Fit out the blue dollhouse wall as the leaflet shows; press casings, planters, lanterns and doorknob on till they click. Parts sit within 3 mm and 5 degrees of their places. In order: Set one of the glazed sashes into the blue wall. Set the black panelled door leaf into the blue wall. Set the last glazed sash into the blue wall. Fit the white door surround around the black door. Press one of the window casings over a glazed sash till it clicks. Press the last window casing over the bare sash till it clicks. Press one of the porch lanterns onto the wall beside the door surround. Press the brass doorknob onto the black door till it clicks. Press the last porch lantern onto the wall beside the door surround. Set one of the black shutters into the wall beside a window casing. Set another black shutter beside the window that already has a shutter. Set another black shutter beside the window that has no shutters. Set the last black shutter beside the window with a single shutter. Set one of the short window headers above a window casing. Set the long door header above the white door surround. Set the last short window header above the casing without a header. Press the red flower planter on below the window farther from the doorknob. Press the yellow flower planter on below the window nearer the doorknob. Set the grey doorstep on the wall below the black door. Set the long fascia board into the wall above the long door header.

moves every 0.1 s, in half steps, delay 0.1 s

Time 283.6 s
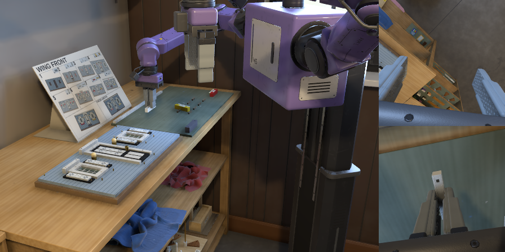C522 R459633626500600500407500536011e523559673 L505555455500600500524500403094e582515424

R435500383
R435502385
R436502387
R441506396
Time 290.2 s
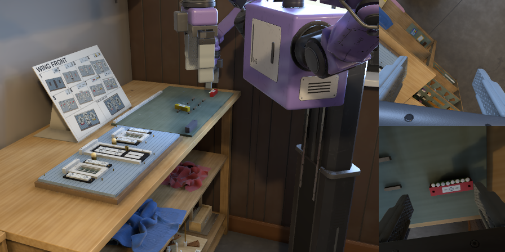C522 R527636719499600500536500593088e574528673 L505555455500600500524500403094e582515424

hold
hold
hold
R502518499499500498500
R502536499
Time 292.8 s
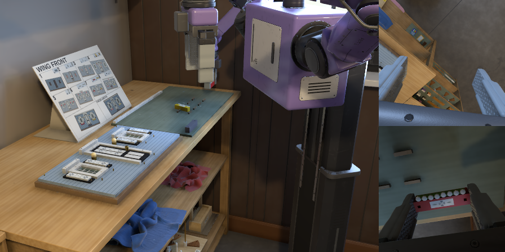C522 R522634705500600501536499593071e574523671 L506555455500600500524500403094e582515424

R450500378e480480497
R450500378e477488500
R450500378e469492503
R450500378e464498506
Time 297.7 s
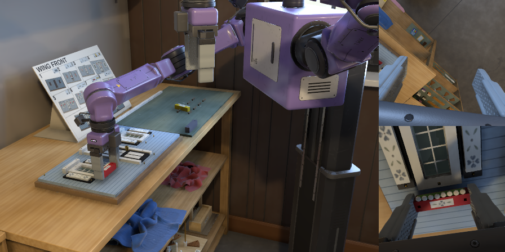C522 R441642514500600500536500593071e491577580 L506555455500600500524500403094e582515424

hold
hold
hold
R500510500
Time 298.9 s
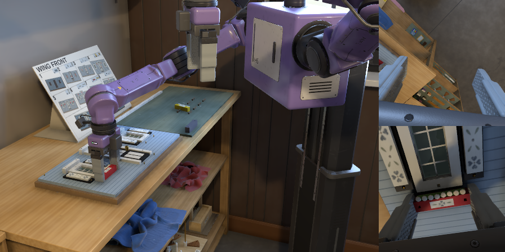C522 R441643514500600500536500593071e492578579 L506555455500600500524500403094e582515424

R498496501
R498494501
hold
hold
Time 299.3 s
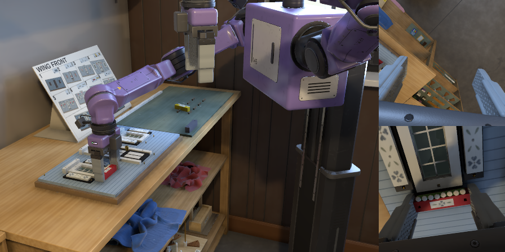C522 R441643514500600500536500593071e491578581 L505555455500600500524500403094e582515424

R498494501500500500517
hold
hold
hold
R502496499
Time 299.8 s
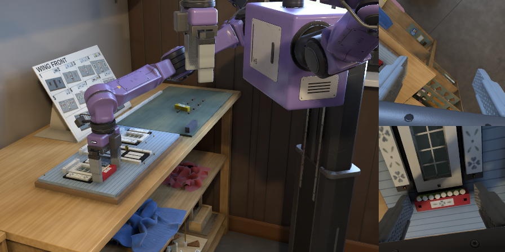C522 R441643514500600500536500593088e491578581 L505555455500600500524500403094e582515424

R503480501
R503460509
R512456540
R523466577499496498500e477518608
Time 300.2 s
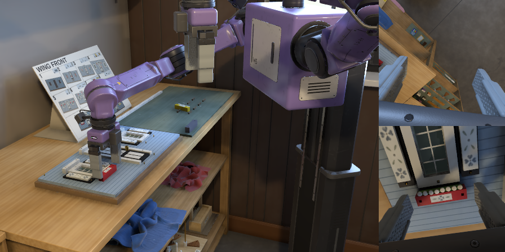C522 R442638515500600500536500593088e490577582 L505555455500600500524500403094e582515424

R535482609499488498500
R540492624499480498500
R541498628502474499500
R543502627502468499500
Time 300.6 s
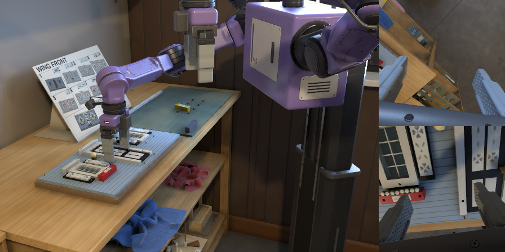C522 R447635533499600499529501596088e487580604 L505555455500600500524500403094e582515424

R543502627501466497500
R543502627501466497500
R541502628501466497500
R541502628502466499500e547484619
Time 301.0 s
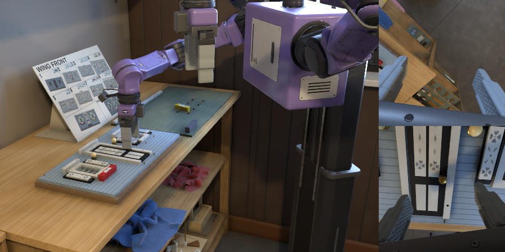C522 R455635554499600499509501600088e490580628 L505555455500600500524500403094e582515424

R541500628501464497500e556482614
R541500628502464499500
R543500627501466497500
R543502627502466499500
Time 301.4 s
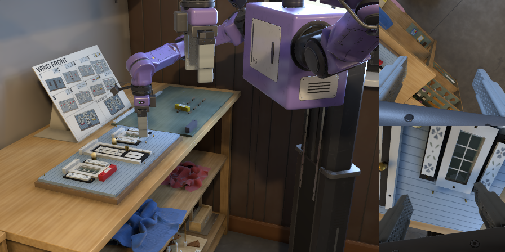C522 R463635579499600500486500599088e503575654 L505555455500600500524500403094e582515424

R541500628501466497500
R541500628502464499500
R541500628502466499500
R543500625502466499500
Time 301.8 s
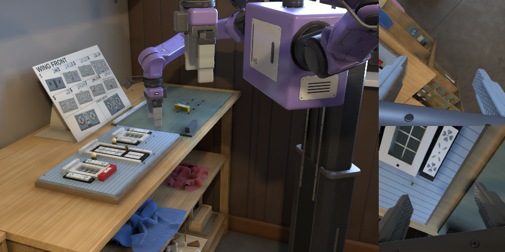C522 R470635602499600500465500594088e518564669 L505555455500600500524500403094e582515424

R543500625499466498500
R541500626499466498500
R541500626500466500500
R541500626502466499500e587416518
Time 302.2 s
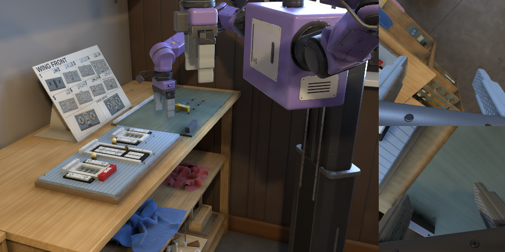C522 R477635621500600500448500586088e531553676 L505555455500600500524500403094e582515424

R541500626502466499500
R541498626502468499500
R539498622500470500500
R538498618500472500500
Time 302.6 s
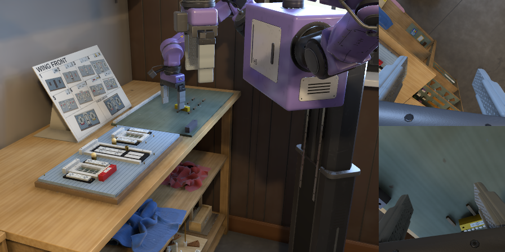C522 R484635643500600500432500573088e546538679 L505555455500600500524500403094e582516424

R534500607500478500500
R531500593500484500500
R524500572e525476493
R517500553
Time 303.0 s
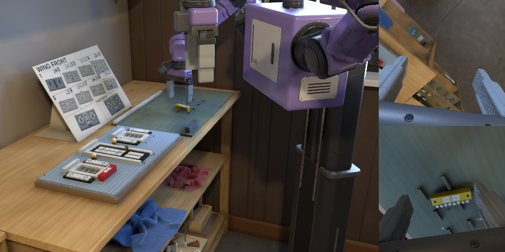C522 R491635663499600500423500563088e558530677 L505555455500600500524500403094e582516424

R510500533
hold
hold
hold
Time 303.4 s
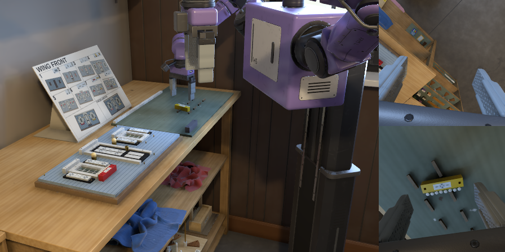C522 R492635667499600500423500563088e558529676 L505555455500600500524500403094e582515424

R499518498499498498500
R499536498
R499550498
R498550501
R500542500
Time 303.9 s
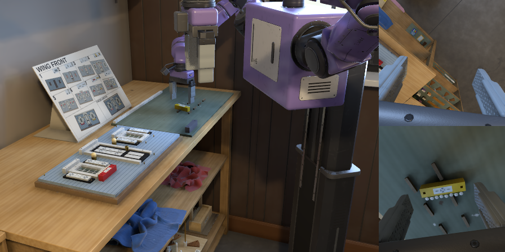C522 R492640667500600500422501563088e556531677 L505555455500600500524500403094e582515424

R500532500
R502518499
hold
hold
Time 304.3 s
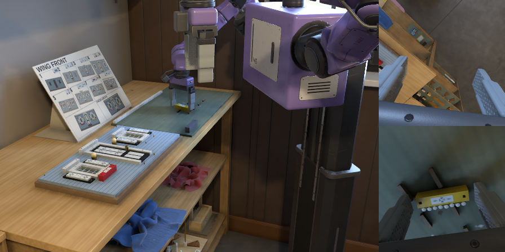C522 R492646667500600500422501563088e553534678 L505555455500600500524500403094e582515424

hold
R500500500500500500460
R500500500500500500460
R500500500500500500460
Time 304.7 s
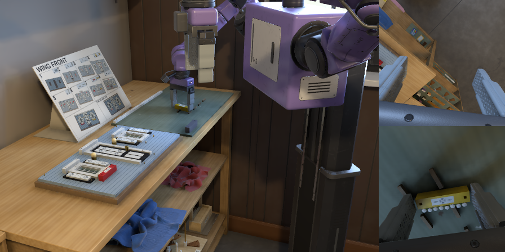C522 R492646666500600500422500563071e553534678 L505555455500600500524500403094e582515424

R500498500500500500490
R500496500500500500490
R500478500500500500490
R499456496500498500500
R494436477500492500500e518472491
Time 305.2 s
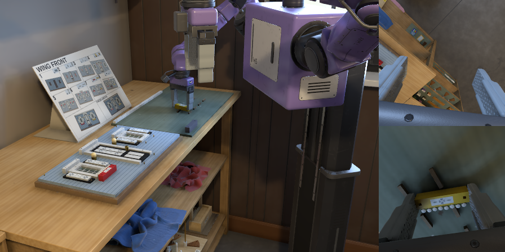C522 R492645667500600500422501563071e553534678 L505555455500600500524500403094e582515424

R488432453500486500500
R483448434500474500500
R480468431500464500500
R480488431500458500500
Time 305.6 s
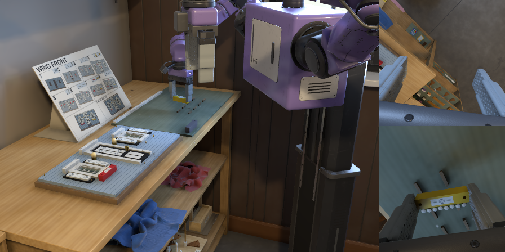C522 R490634660500600500417500556071e556530677 L506555455500600500524500403094e582515424

R481496435500456500500
R481498435500456500500
R483498436500456500500
R483498436500456500500
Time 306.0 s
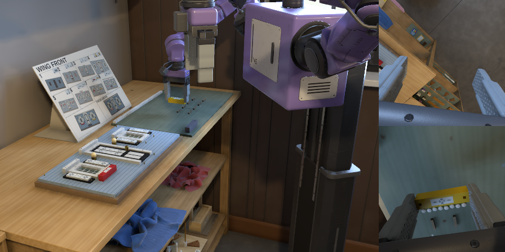C522 R487633648500600500406500533071e551533678 L505555455500600500524500403094e582515424

R483500436500456500500e458524500
R482502437500456500500
R482502437500456500500
R481500435498456501500
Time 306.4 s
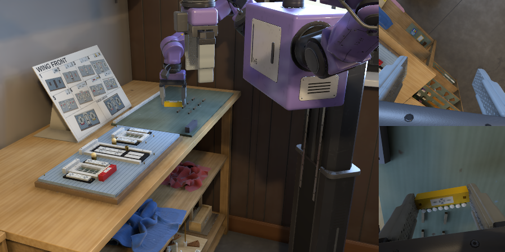C522 R484633637500600501400500506071e544537678 L505555455500600500524500403094e582515424

R483498434498456501500
R483498434500456500500
R483500436500456500500
R482500437500456500500
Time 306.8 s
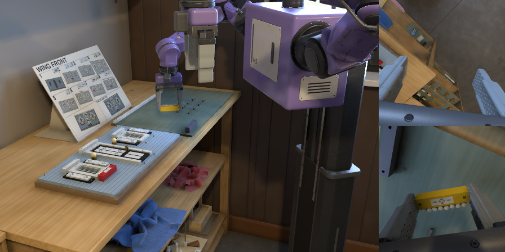C522 R480632624500600500403500476071e535547678 L505555455500600500524500403094e582515424

R482500437500456500500
R481500435500456500500
R481500435500456500500
R483500436500456500500
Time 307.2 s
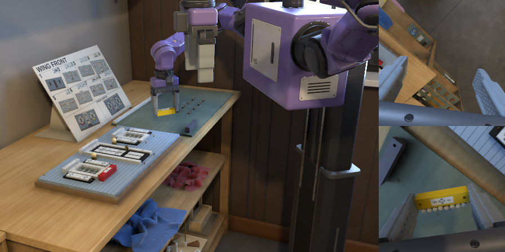C522 R477633613500600500413500451071e527557675 L505555455500600500524500403094e582515424

R483500436501456502500
R483500436501456502500
R481500435498456501500e456550465
R482500437500456500500
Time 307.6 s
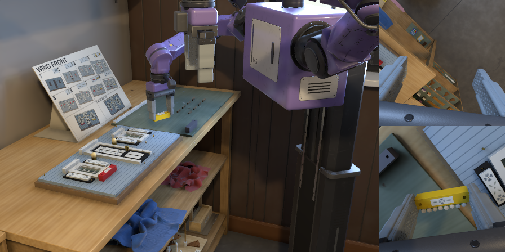C522 R474633603500600501427500431071e520563671 L505555455500600500524500403094e582515424

R481500435500456500500
R482502432500456500500
R481504428498458501500
R480512426498466501500
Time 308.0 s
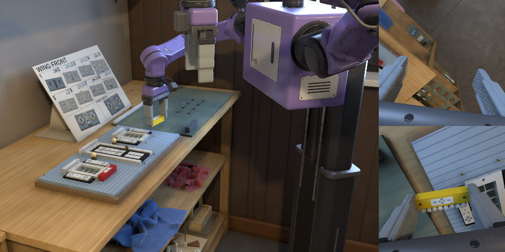C522 R470633590500600500451500413071e510572662 L505555455500600500524500403094e582515424

R480520426501478502500
R484528442501488502500
R488532462e481528464
R494524483e496520484
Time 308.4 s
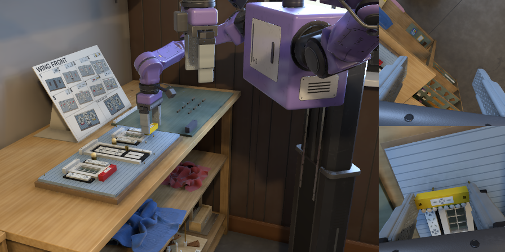C522 R467637578500600501464501407071e503577653 L505555455500600500524500403094e582515424

hold
hold
hold
hold
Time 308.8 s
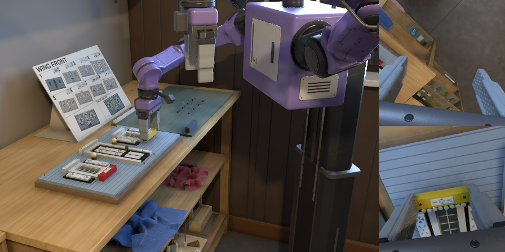C522 R466639577499600500464500407071e503578652 L505555455500600500524500403094e582515424

R500502500499500498500
R500504500
R500506500
R502508499
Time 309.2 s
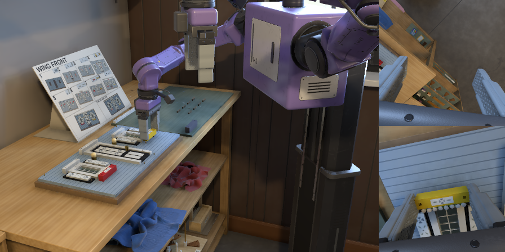C522 R466639577500600500464500407071e503578652 L505555455500600500524500403094e582515424

R502510499
R502510499
R500510500
R500510500
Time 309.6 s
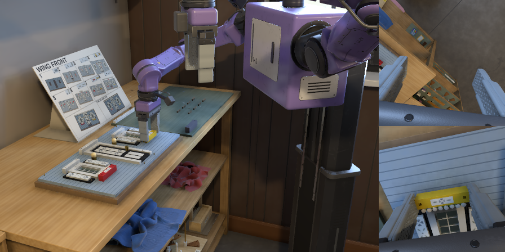C522 R466641577500600500464500407071e503579652 L505555455500600500524500403094e582515424

hold
hold
hold
hold
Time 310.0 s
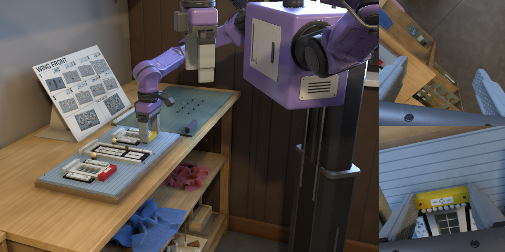C522 R466642577500600500464500407071e503579652 L505555455500600500524500403094e582515424

R500510500
R500518500
R500524500
R500530500
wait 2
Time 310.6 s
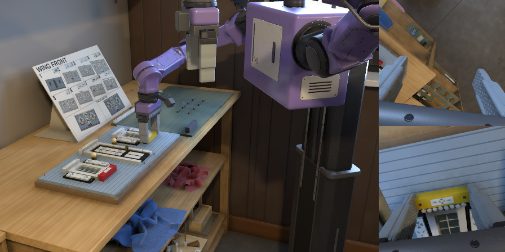C522 R466642577499600500464500407072e503579651 L506555455500600500524500403094e582515424

R502516499
R503504501
R503498501
R502492499
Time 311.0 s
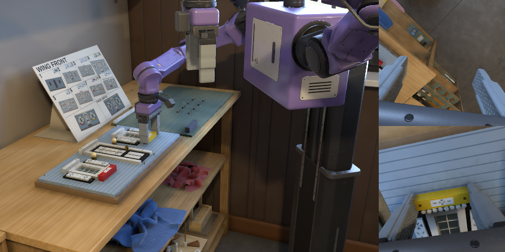C522 R466642577499600500464500407071e503579652 L506555455500600500524500403094e582515424

R502490499
hold
hold
hold
R502490499499500498510
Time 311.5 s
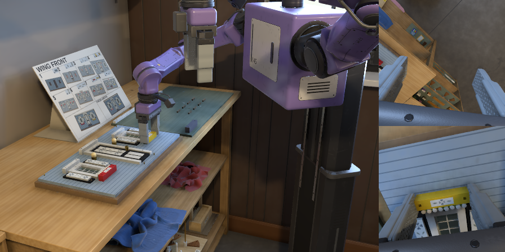C522 R466642577500600500464500407071e503579652 L505555455500600500524500403094e582515424

hold
hold
hold
R498496501
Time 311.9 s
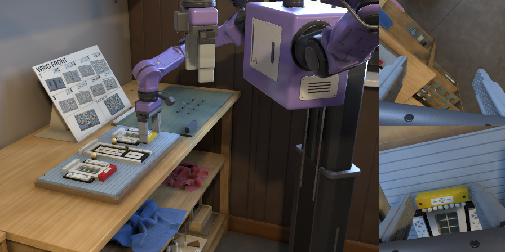C522 R467641576500600500464500407081e503578652 L506555455500600500524500403094e582515424

R498482501
R500470500
R503464501e499494503
R503472501e499496503
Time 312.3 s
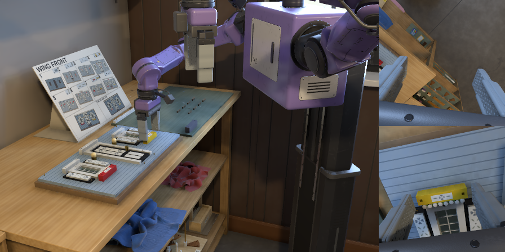C522 R466638577501600500463500407081e503577652 L505555455500600500524500403094e582515424

hold
hold
hold
hold
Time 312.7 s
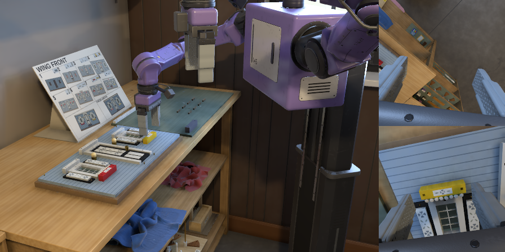C522 R466635577501600500464500407081e503577653 L505555455500600500524500403094e582515424

hold
B500500495
B500500483
B500500469
B500500464
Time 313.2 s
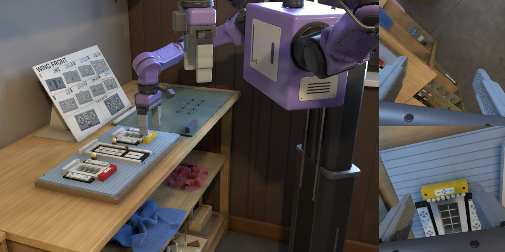C522 R467635578501600500462500407081e504577654 L504555456500600500522500402094e580516424

L498500505 B500500474
L499500503
L503500497
hold
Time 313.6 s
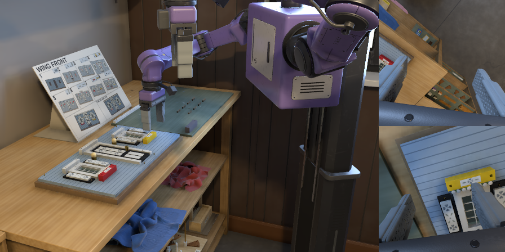C522 R469635588501600499455500411081e512577660 L497555463500600500515500401094e570515425

hold
hold
hold
hold
